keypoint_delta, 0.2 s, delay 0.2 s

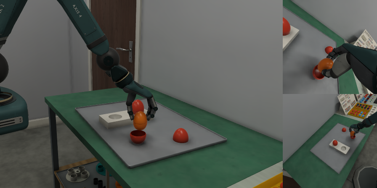R 7 336 866, 1 100 0, 99 -1 17, 40, tips 15 19 124, 24 74 125, 7 74 125. Base. Camera 440, 1 28 96, 100 -3 0

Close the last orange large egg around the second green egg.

R495506491514499502485500496t502526494i498488498m500487496
